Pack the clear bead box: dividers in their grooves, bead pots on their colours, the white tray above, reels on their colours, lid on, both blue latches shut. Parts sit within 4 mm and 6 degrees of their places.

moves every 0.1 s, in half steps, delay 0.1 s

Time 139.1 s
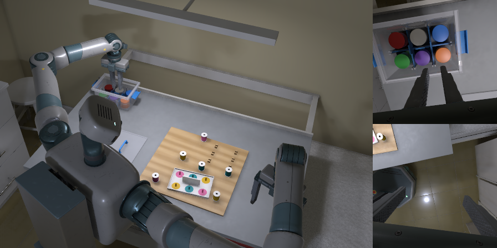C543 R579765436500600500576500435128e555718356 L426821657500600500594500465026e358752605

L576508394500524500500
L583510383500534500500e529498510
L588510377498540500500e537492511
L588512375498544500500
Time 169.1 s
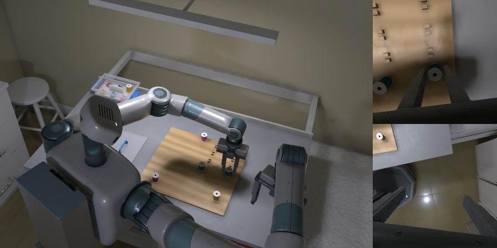C543 R579765435500600500576500435128e555718356 L562846544500600500594500465039e481765568

hold
hold
hold
L496496499
L496484499
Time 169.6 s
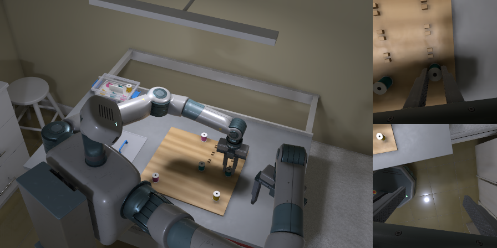C543 R579765435500600500576500435128e555718356 L563846544500600500594500465028e481765568

L496464501
L486432510
L475406523
L451398544
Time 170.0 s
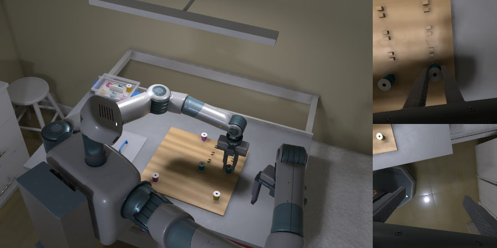C543 R579766435500600500576500435128e555718356 L562840545500600500594500465028e481762569

L430404567
L411422584
L400438595
L393456602
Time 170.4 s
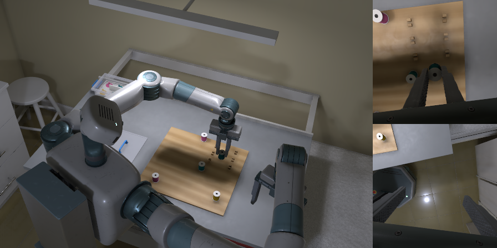C543 R579765435500600500576500435128e555718356 L552825555501600500594499465028e472753580

L390468604
L388476605
L388484605
L388490605
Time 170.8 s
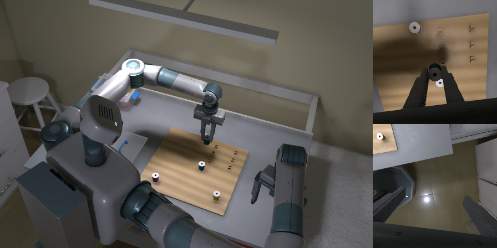C543 R579765435500600500576500435128e555718356 L535820572501600500594499465028e454749594

L388494605
L388496607e386494550
L388498607
L388498607
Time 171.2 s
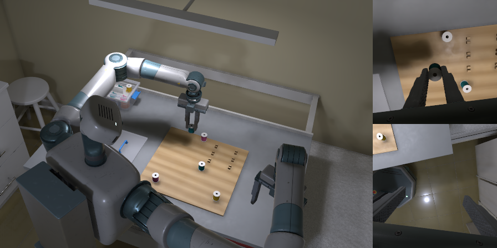C543 R579765435500600500576500435128e555718356 L517820589500600500594500465028e436749604

L388498605
L388498607
L388498607
L388500607
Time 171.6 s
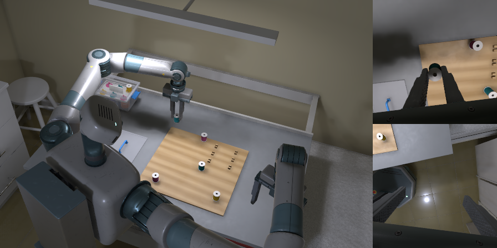C543 R579765435500600500576500435128e555718356 L500820606500600500594500465028e417749609

L388500607
L388498605
L388498607e409500503
L388498607
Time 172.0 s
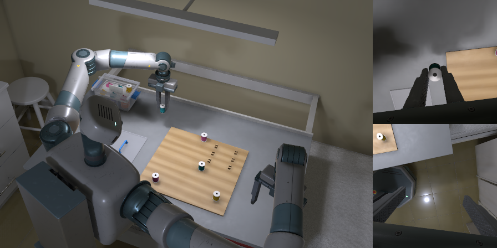C543 R579765435500600500576500435128e555718356 L483820622500600500594500465028e400750612

L388498607
L388498605
L388500605
L388500607
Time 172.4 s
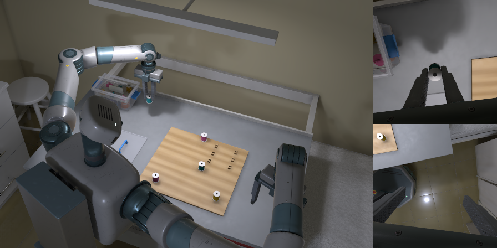C543 R579765435500600500576500435128e555718356 L466820639500600499594500465028e386751611

L390498608
L390498608
L390498606
L388498605e475498494
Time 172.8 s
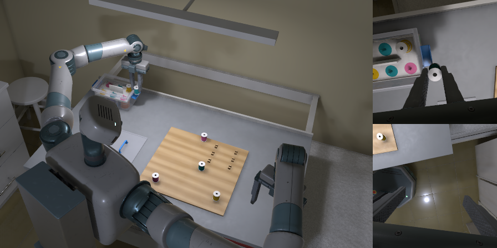C543 R579765435500600500576500435128e555718356 L448820656500600499594499465028e377752610

L390498604
L397498597
L409498584
L430498565
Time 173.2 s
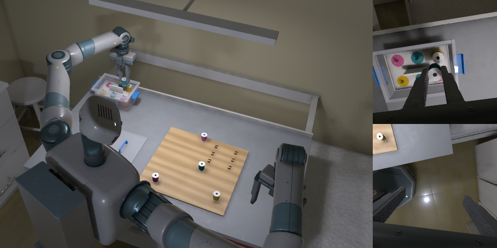C543 R579765435500600500576500435128e555718356 L432820673501600499594499465028e374752610

L451498544
L472498524
hold
hold
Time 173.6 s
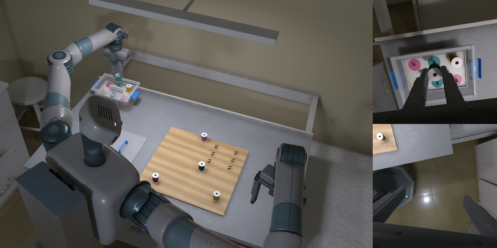C543 R579765436500600500576500435128e555718356 L424820680500600500594500465028e375753610

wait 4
L500498498
hold
hold
L500512498
L501526496
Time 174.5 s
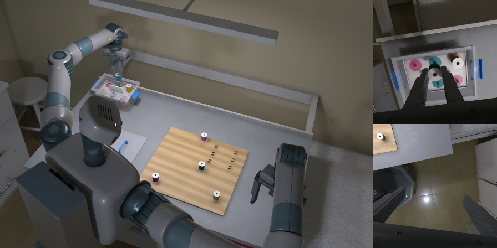C543 R579765435500600500576500435128e555718356 L424820680500600500594500465028e375753610

L501544496
L500552498
L498554498
L498548498
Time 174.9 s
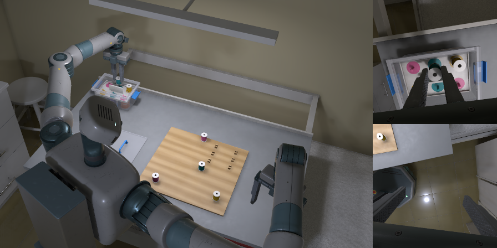C543 R579765435500600500576500435128e555718356 L424827680500600500594500465028e375756610

L498540498
L498530498
hold
L500508498
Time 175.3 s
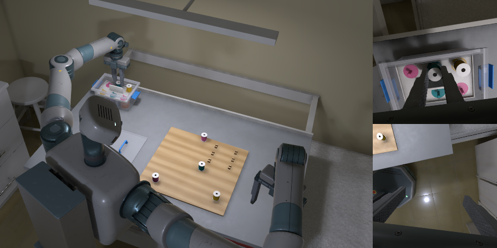C543 R579765435500600500576500435128e555718356 L424833680500600500594500465028e375759610

hold
hold
L500500500500500498510
L500500500500500498508
hold
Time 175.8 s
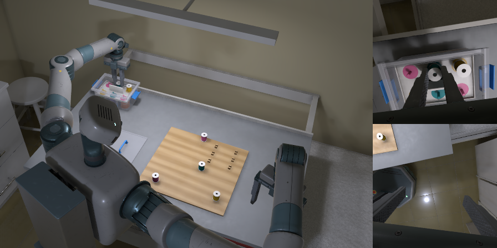C543 R579765435500600500576500435128e555718356 L424834680500600500594500465033e375759610

hold
L498488498
L498474498
L498454498
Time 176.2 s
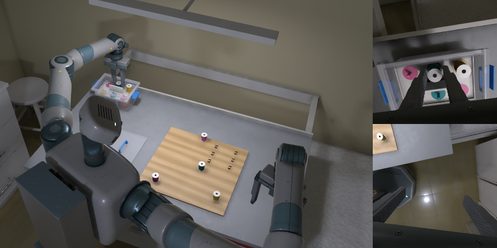C543 R579765436500600500576500435128e555718356 L424834680501600500594499465036e375759610

L498432498
L508428489500498500510
L525442477
L553466457500496502500
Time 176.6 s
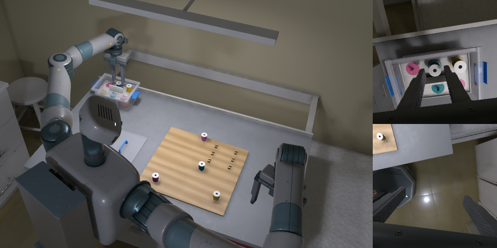C543 R579765436500600500576500435128e555718356 L425825680501600500594499466046e374756610

L583486439500494500500
L606498422500490500500e526490504
L618506412500486500500
L620508406500482500500
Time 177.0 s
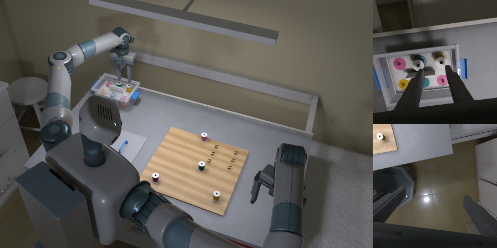C543 R579765435500600500576500435128e555718356 L435822672500600500595500468046e376754610

L623510404498482500500
L620512406498482500500
L622514406498482500500
L622514406500482500500
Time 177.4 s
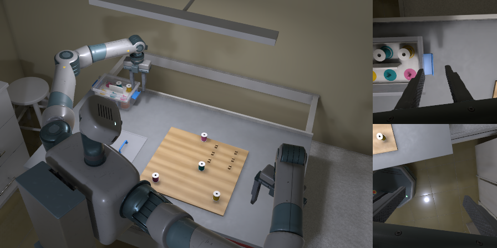C543 R579765435500600500576500435128e555718356 L455823658500600500597500478046e383753611

L622514406500480498500
L622512406500480498500e589502500
L622514408498480498500e597502498
L622514408498482500500e602500492
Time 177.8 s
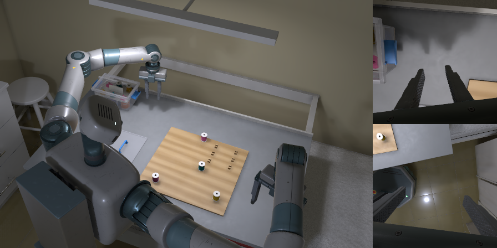C543 R579765435500600500576500435128e555718356 L475826643500600501599500488046e395754612

L622514406498482500500
L622514406500482500500
L622514406500482498500
L622514408500482498500
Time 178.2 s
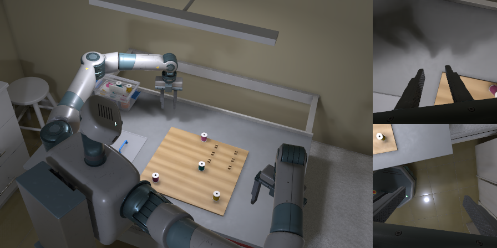C543 R579765435500600500576500435128e555718356 L494828629500600500600500498046e411754611

L622514408500482498500
L622514408500482498500
L622514408500482500500
L616514411500484500500
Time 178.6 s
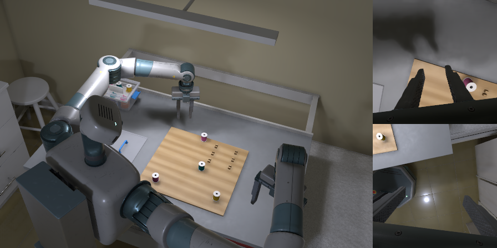C543 R579765435500600500576500435128e555718356 L514831615500600500600500508046e429756606

L605512418500486500500
L584510433
L562506450
L539502469
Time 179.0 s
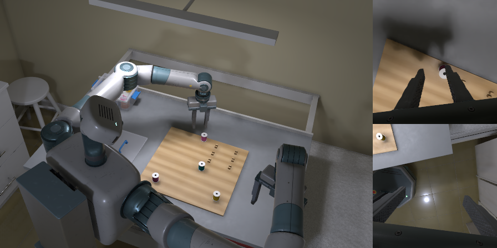C543 R579766435500600500576500435128e555718356 L532833602499600500599501516046e447758599

hold
L507498493500500498500
L500498498
hold
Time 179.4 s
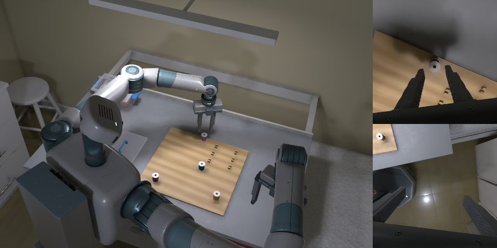C543 R579765435500600500576500435128e555718356 L537834598500600500599500517046e452758596

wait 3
L496498499
L494498501
hold
hold
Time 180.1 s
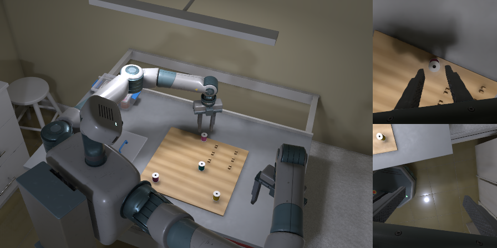C543 R579765435500600500576500435128e555718356 L537834598500600500599500517046e452758596

hold
hold
L498512500
L496528501
L496550501
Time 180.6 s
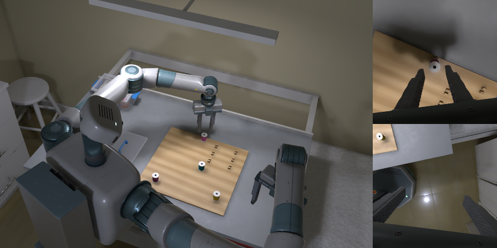C543 R579765435500600500576500435128e555718356 L537835598500600500599500517046e451758596

L496560501
L498556500
L498542500
L498524500
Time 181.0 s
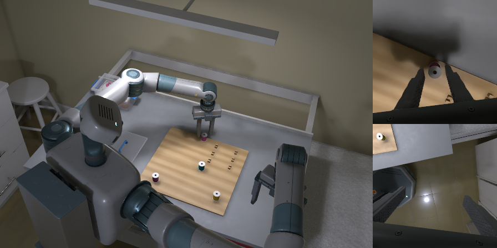C543 R579765435500600500576500435128e555718356 L537843599500600500599500517046e452763596

hold
hold
L496500499500500500494
hold
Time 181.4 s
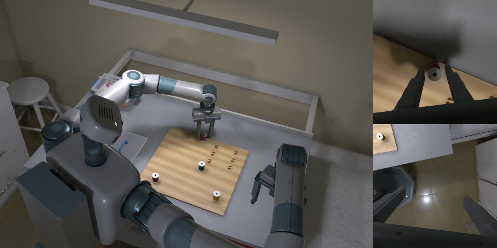C543 R579765435500600500576500435128e555718356 L537846599500600500599500517045e452765595

hold
hold
L498498500500500498460
hold
hold
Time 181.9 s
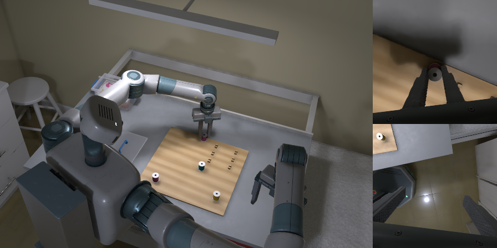C543 R579765435500600500576500435128e555718356 L537846598500600500599500517029e452765595

hold
L496494499
L496482499
L496464501
L487434508
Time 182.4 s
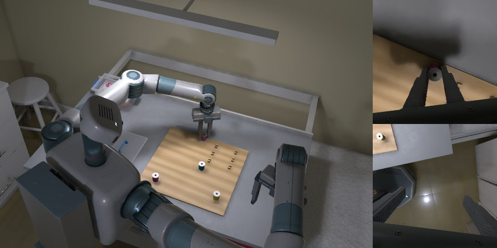C543 R579765435500600500576500435128e555718356 L537845599500600500599499517029e452765596

L473410516500502500500
L447400533500506500500
L422404550500510502500e432442535
L402420565498512502500e409454542
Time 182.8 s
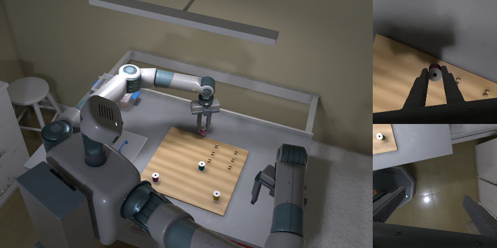C543 R579766435500600500576500435128e555718356 L534834601501600501599499516029e448758598

L388438575498514502500e399464542
L382454580498516500500e395476542
L377468582500516500500
L375476583500516500500
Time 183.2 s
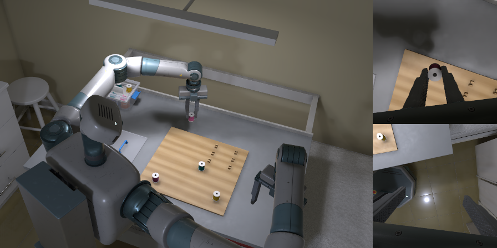C543 R579765435500600500576500435128e555718356 L518823612501600500600499509029e432751605

L375484583500516500500
L373490583500516502500
L373494583500514502500
L373496583500514502500
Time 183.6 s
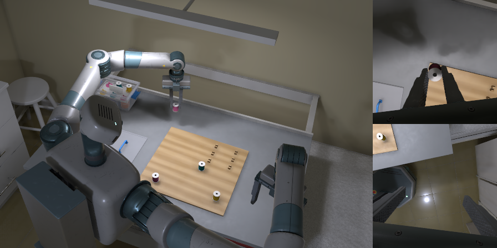C543 R579765435500600500576500435128e555718356 L498820625501600500600499500029e414750610

L373498585500514500500
L375498585500516500500
L375500585500516500500
L375500585500516500500e419498499
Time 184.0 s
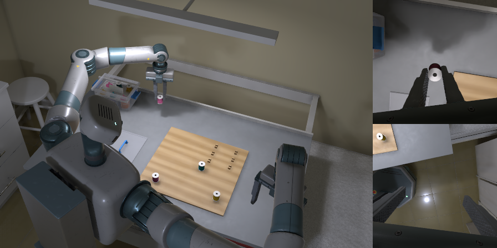C543 R579765435500600500576500435128e555718356 L479820638500600500600500492029e397751612

L373500585502516500500e424498497
L373498583502516500500
L375496583502516500500
L375498583500514500500
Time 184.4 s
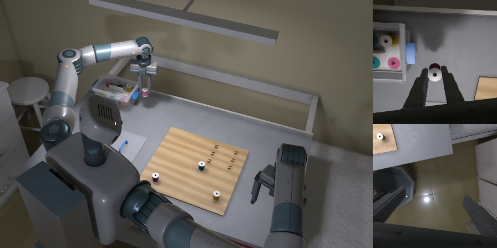C543 R579765435500600500576500435128e555718356 L459820652500600500599499483029e384751611

L375498585500514500500
L375498585500514500500
L375498583502516500500
L373498583502516500500
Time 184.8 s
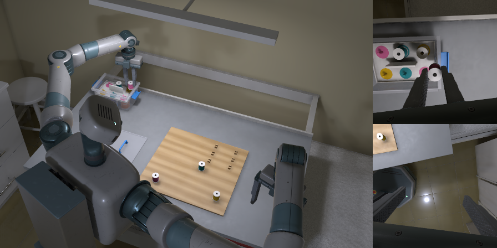C543 R579765435500600500576500435128e555718356 L440820665501600499597499475028e375753610

L375498581502514500500
L384498574502510502500
L400498565
L425498548502504502500
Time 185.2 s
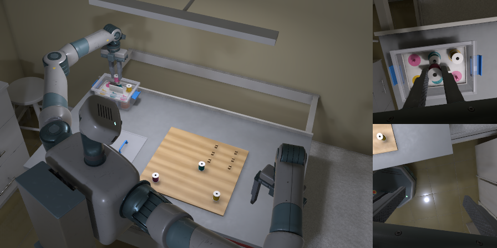C543 R579765435500600500576500435128e555718356 L420820678501600499595499468028e370754609

L449498533
L469498518
L485498508
hold
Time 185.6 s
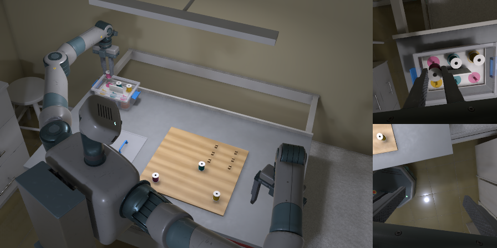C543 R579765436500600500576500435128e555718356 L410820685500600500594500466028e371754609

hold
hold
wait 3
L503498496
hold
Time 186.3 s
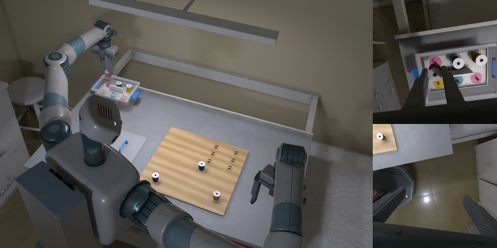C543 R579765436500600500576500435128e555718356 L410820685500600500594500466028e371754609

hold
hold
hold
L498512498
L498526498
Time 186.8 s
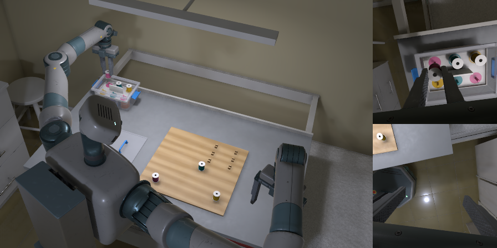C543 R579765436500600500576500435128e555718356 L410820685500600500594500466028e371754609

L498544498
L498552498
L498554498
L498548498
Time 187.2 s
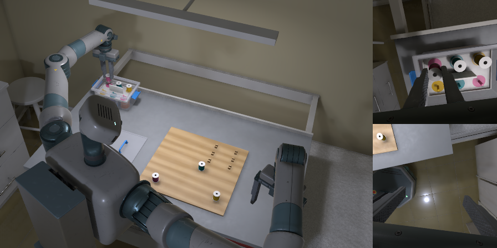C543 R579765436500600500576500435128e555718356 L410827685500600500594500466028e371757609

L498540498
L500530498
L500518498
hold
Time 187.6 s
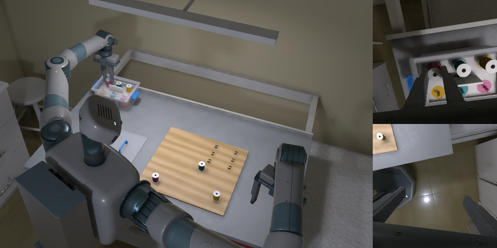C543 R579765436500600500576500435128e555718356 L410833685500600500594500466028e371760609

hold
hold
L498500498500500498510
L498500498500500498507
hold
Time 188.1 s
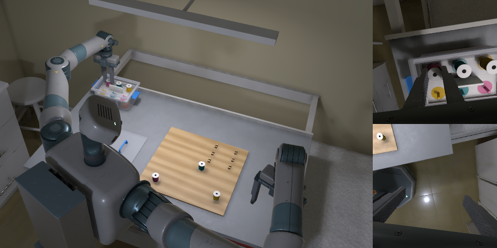C543 R579765435500600500576500435128e555718356 L410834685500600500594500466037e371760609

hold
L500488498
L500474498
L500454498e506476501
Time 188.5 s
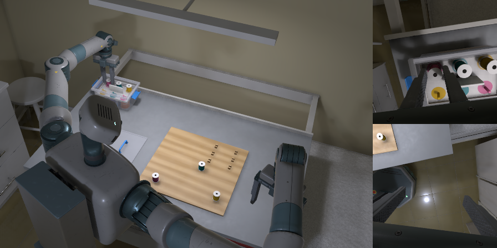C543 R579765436500600500576500435128e555718356 L410834685501600500594499466035e370760609

L498432498e508464503
L506428489500502500510
L518440476
L539462453
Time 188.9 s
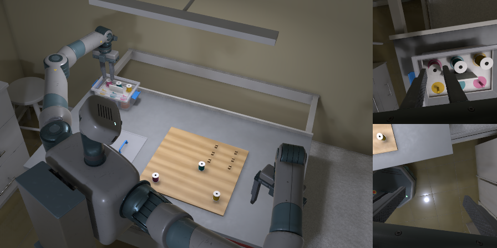C543 R579765436500600500576500435128e555718356 L410826685501600500594499466044e370756609

L563482428
L582494409
L592500394
L597504388
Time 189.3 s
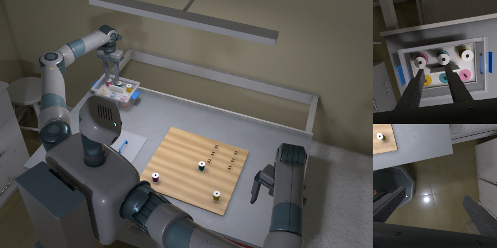C543 R579765436500600500576500435128e555718356 L419821676500600501594500465045e366754608

L599506385
L599508385498498500500
L601510385
L601510387e537494509
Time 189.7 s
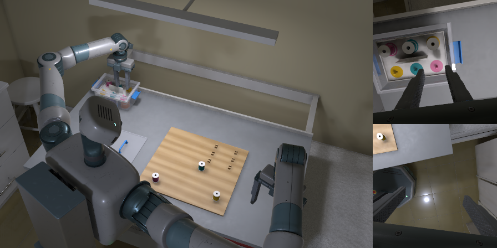C543 R579765435500600500576500435128e555718356 L434822659500600501594500465045e365754608

L601510387
L599510387
L597510386
L599510387
